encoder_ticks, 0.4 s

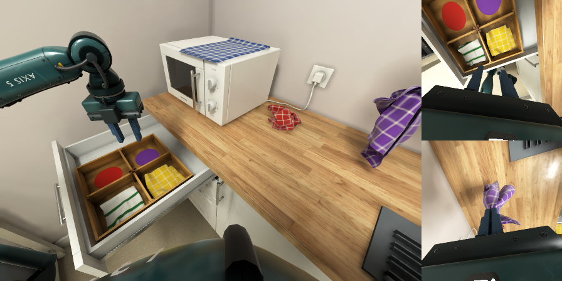R joints 122 55 -96 75 -85 110 -30, 498 -407 443, 11 -9 -99, -75 64 -14, 3. L joints 98 63 -83 113 -81 101 -113, 405 281 300, 0 1 -100, 27 -96 0, 37. Torso joints 408. Base. Head 8 42. Camera 112 12 583, 73 10 -67, 14 -99 0
3433,2674,957,2902,1084,3301,1702,3,3160,2767,1102,3339,1122,3202,760,37,408,0,0,2048,2140,2527

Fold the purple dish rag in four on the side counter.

3418,2707,960,2990,1070,3260,1719,5,3160,2767,1102,3339,1122,3202,760,37,408,0,0,2048,2142,2526
